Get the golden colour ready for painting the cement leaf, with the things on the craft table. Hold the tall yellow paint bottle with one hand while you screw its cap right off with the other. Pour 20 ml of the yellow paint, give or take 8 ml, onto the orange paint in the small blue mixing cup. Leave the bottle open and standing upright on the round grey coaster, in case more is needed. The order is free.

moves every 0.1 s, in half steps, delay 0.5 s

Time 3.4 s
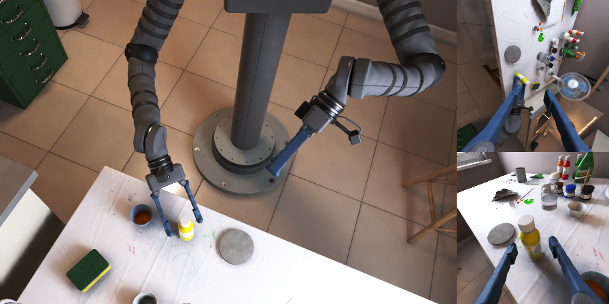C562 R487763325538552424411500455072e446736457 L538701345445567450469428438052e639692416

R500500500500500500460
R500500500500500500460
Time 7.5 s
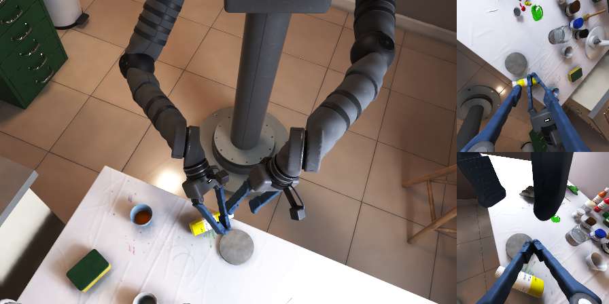C562 R512749321539566436442463427000e445721433 L521721328461591486412459477052e597668404

R483512524524468553500e508392429 L554460509478494507500
R483512524526468552500e522394433 L554458509478494509500
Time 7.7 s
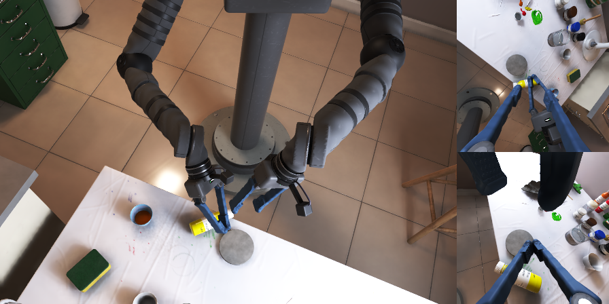C562 R512750323534572439451458424005e443716429 L525718328460590481413457478052e607669404

R485510524527466550500e537408439 L554460509478494507500
R484510526530466547500 L554458509478496507500
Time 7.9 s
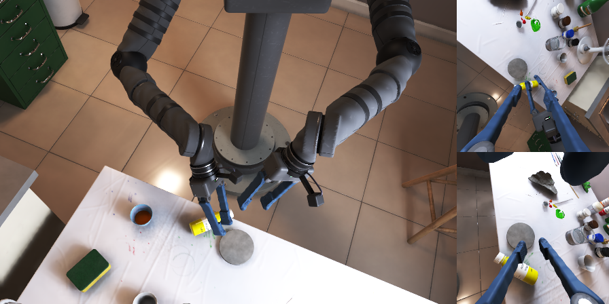C562 R511750325525579444465454418047e441706423 L530714329459587474414453480052e617671404

R486510527533464544500 L552458508478496507500
R487508525536464542500 L554458509478494507500
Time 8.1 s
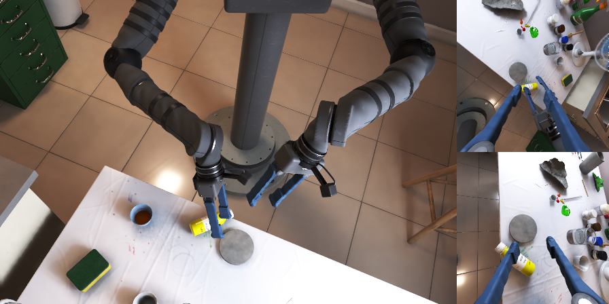C562 R510752327516586452481455413072e441697416 L534711329457584468415450482052e625672406

R489508524535464540500 L552460508478494507500
R491504520531470532500 L545466505481496506500
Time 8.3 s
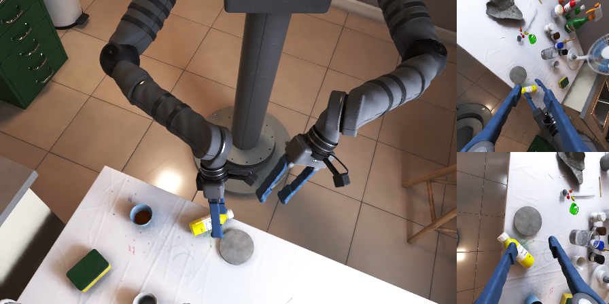C562 R508753329506591460497460409072e444688411 L539707330456581461417447484052e633673408

R492504516525476524500 L535474504486496504500
R495502509516486514500 L520486503493498502500
